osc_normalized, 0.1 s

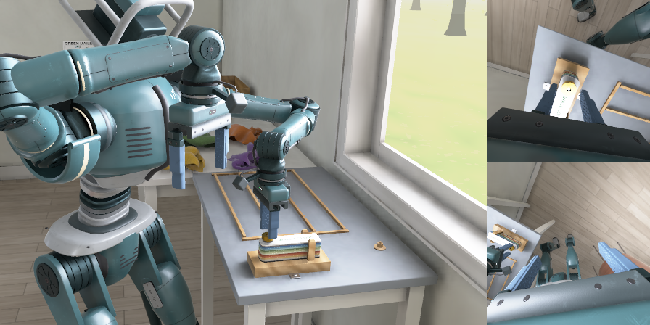R 377 -179 359, 0 0 -100, 0 -100 0, 110. L 338 148 105, 0 0 -100, -77 64 -1, 44. Base. Camera 876 -859 668, -49 81 -33, 85 53 3

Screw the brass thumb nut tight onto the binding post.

[0.000, 0.000, 0.000, 0.000, 0.000, 0.000, -1.00, -0.026, 0.007, 0.132, 0.000, 0.000, 0.000, -0.09, 0.000, 0.000, 0.000]
